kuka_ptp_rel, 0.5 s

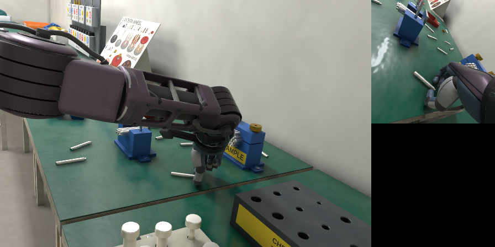R joints 84 29 -97 56 125 -59 -66, 596 -95 -3, 0 0 -100, 15 99 0, 9, tips 14 24 90, 15 54 91, 6 37 62, -8 34 56, -18 32 50. Torso joints 551. Base. Camera 482 -668 312, 13 94 -32, 99 -9 11

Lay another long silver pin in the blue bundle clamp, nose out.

PTP_REL {A1 -0.08, A2 -0.20, A3 0.07, A4 -0.43, A5 0.06, A6 -0.14, A7 -0.21}
GRIP(1.2)
SET_thumb({thumb_x 0.0, thumb_y 5.1, thumb_z 0.0})
SET_index({index_x -0.1, index_y -7.1, index_z 0.1})
